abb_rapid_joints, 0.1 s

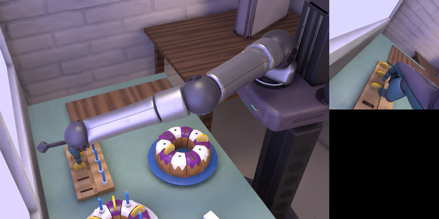R joints -27 89 -59 45 26 63 89, 719 -29 70, 0 0 -100, 8 -100 0, 9, tips 15 30 124, 15 64 126, 7 44 74, -9 40 66, -22 39 59. Torso joints 818. Base. Camera 658 795 945, -21 -73 -65, -96 29 0
MoveAbsJ [-26.6,88.8,-58.7,44.6,26.0,63.2,89.0], vmax, fine, tool0;
g_MoveTo 8.7;
Set_thumb [14.7,30.1,124.3];
Set_index [15.2,63.7,125.6];
Set_middle [6.5,43.8,74.4];
Set_ring [-9.5,40.1,65.6];
Set_little [-21.5,39.0,59.2];
Set_torso [817.9];
Set_base [0.0,0.0,0.0];

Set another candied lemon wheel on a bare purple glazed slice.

MoveAbsJ [-26.4,89.5,-58.6,43.9,26.1,63.0,89.5], vmax, fine, tool0;
g_MoveTo 8.8;
Set_thumb [14.7,30.2,124.3];
Set_index [15.1,63.9,125.6];
Set_middle [6.5,43.7,74.5];
Set_ring [-9.5,40.1,65.2];
Set_little [-21.4,39.0,58.8];
